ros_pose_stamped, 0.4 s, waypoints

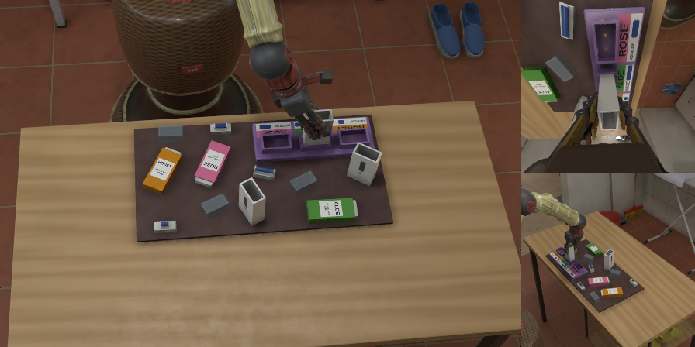R 594 231 931, 4 44 -90, -99 11 1, 31. Camera 1551 -171 2442, -49 14 -86, 21 98 4
pose: {position: {x: 0.5942, y: 0.2314, z: 0.9309}, orientation: {x: -0.650, y: 0.727, z: 0.154, w: 0.163}}
gripper: {position: 0.0311}

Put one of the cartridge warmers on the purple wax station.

pose: {position: {x: 0.5936, y: 0.2308, z: 0.9215}, orientation: {x: -0.650, y: 0.726, z: 0.153, w: 0.163}}
gripper: {position: 0.0216}
